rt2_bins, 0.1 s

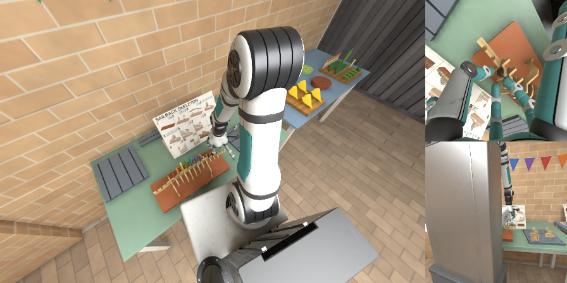R 413 -57 171, 4 0 -100, -14 99 0, 23, tips 0 -19 146, 113 -37 129, 12 16 147, -11 15 147, -113 -37 129. Base. Camera 6 157 913, 51 -23 -83, -41 -91 0

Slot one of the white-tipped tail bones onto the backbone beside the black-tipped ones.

0 137 115 129 127 129 108 217 128 128 128 128 128 128 128 128 128 128 128 128 128 128 128 128 128 128
